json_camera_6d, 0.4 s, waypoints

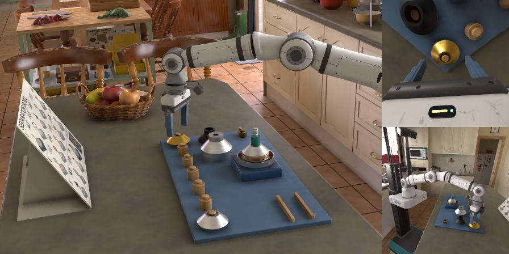R -44 1 1798, 2 92 39, -46 36 -81, 88. Base. Camera 1646, -5 -92 -38
{"arm": {"position": [-0.044, 0.001, 1.798], "rotation": [0.890, 0.160, -0.428, -0.456, 0.361, -0.813], "gripper": 0.088}, "base": [0.000, 0.000, 0.000]}

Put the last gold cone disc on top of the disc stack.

{"arm": {"position": [-0.041, 0.036, 1.811], "rotation": [0.890, 0.160, -0.428, -0.456, 0.361, -0.813], "gripper": 0.088}, "base": [0.000, 0.000, 0.000]}
